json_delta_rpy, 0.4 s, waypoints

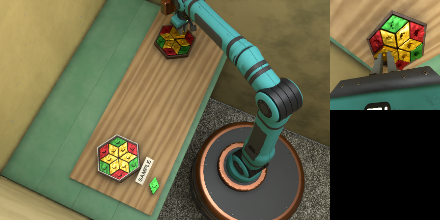R 610 -325 80, 0 0 -100, 42 91 0, 13. Camera 300 489 1403, 14 -31 -94, -89 -46 2

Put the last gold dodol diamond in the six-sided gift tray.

{"arm": {"position": {"x": 1.0, "y": 0.9, "z": -7.9}, "grip": 0.09}}
